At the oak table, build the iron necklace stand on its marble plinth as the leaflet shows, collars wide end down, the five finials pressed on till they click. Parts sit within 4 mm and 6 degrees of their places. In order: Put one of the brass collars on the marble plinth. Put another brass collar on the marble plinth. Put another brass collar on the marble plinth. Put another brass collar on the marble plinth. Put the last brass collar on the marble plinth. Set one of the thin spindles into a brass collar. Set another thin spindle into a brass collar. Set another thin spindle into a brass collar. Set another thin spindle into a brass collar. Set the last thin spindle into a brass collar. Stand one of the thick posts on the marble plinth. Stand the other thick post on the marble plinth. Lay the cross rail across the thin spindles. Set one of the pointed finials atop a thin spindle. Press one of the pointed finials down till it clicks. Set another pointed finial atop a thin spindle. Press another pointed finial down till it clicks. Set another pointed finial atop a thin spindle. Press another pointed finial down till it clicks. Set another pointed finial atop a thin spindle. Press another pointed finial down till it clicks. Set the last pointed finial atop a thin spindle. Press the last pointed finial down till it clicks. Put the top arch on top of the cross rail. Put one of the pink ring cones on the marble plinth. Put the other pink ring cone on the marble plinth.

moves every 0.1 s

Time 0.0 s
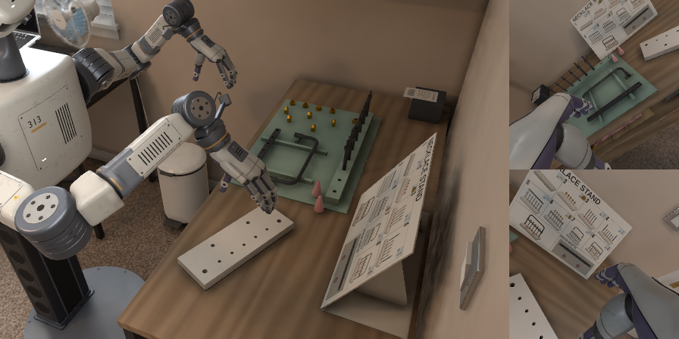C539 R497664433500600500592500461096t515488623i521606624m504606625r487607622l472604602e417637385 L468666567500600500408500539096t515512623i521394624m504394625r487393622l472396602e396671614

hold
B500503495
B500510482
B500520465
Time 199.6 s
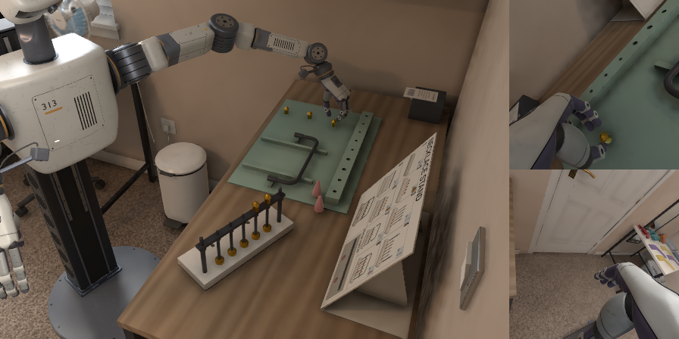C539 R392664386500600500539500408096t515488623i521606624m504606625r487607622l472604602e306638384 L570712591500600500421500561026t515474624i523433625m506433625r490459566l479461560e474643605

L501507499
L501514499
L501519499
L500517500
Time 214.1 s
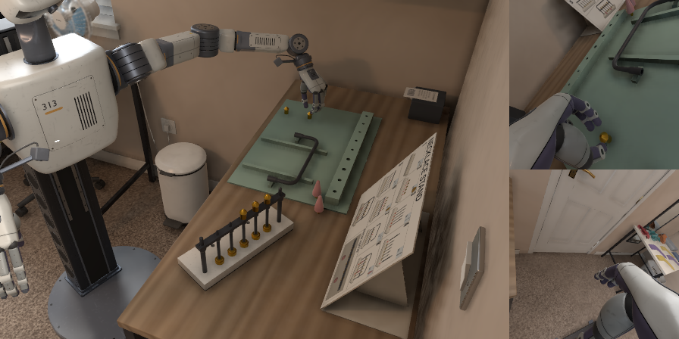C539 R392664386500600500539500408096t515488623i521606624m504606625r487607622l472604602e306638384 L550712604500600500440500580026t515474624i524433625m507433625r490460566l479460560e459653616

hold
hold
L501508499
L501515499
L501519499e502506497
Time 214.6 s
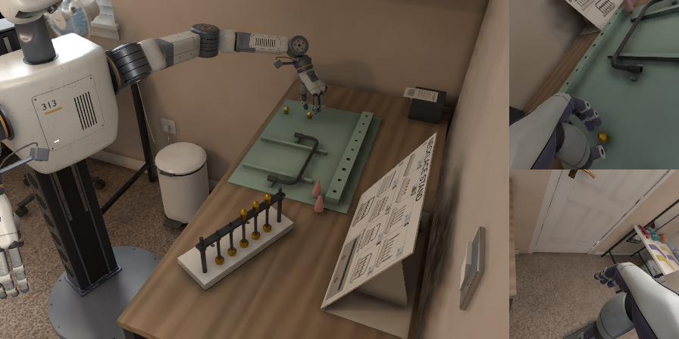C539 R392664386500600500539500408096t515488623i521606624m504606625r487607622l472604602e306638384 L550714604500600500440500580026t515474624i524433625m507433625r490460566l479460560e459654616

L500517500
L500511500
hold
hold
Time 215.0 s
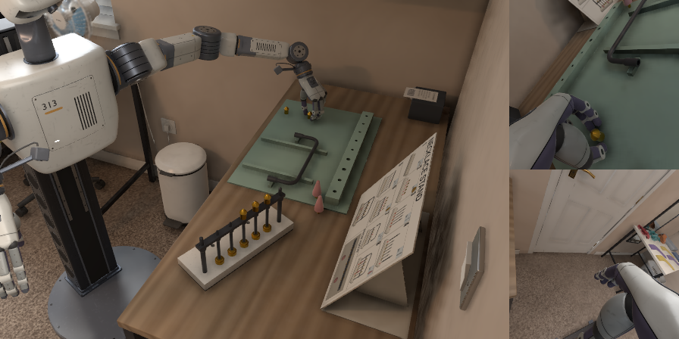C539 R392664386500600500539500408096t515488623i521606624m504606625r487607622l472604602e306638384 L550719604500600500440500580026t515474624i524433625m507433625r490460566l479460560e460655615

Lt500496500i500504500m500504500
hold
Li500504500m500504500
Lt500497500i500504500m500504500
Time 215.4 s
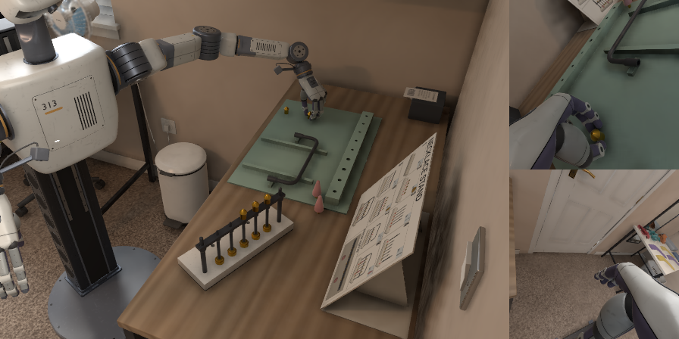C539 R392664386500600500539500408096t515488623i521606624m504606625r487607622l472604602e306638384 L550719604500600500440500580018t515470624i524437625m507437625r490460566l479460560e460655615

Lt500497500i500504500m500504500
Lt500497500i500504500m500504500
Lt500497500i500505500m500505500
Lt500497500i500505500m500505500
